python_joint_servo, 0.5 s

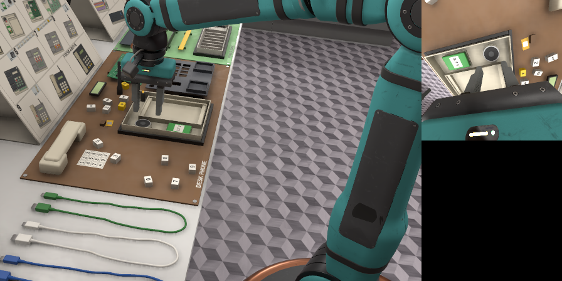R joints 9 -5 117 1 67 62, 575 -78 42, 1 1 -100, 94 33 1, 41. Camera 49 745 635, 33 -75 -57, -89 -45 8
arm.servo_j([0.155, -0.092, 2.049, 0.009, 1.170, 1.076])
arm.gripper.move(0.041)

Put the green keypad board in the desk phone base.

arm.servo_j([0.336, -0.010, 1.924, 0.056, 1.163, 0.877])
arm.gripper.move(0.037)
